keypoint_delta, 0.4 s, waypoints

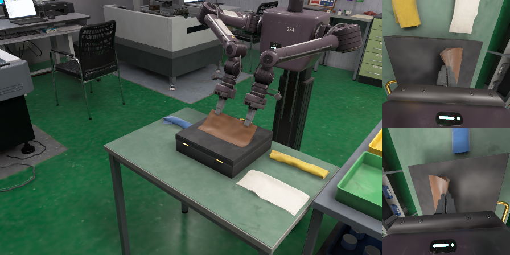R 131 643 1314, -29 90 -31, 61 43 67, 2. L 247 643 1208, -29 90 -31, -61 -43 -66, 2. Base. Camera 797, 1 48 88, 100 -1 0

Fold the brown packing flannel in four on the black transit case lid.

R524525527491490489485490482 L526525527489489488482488481 B500500500
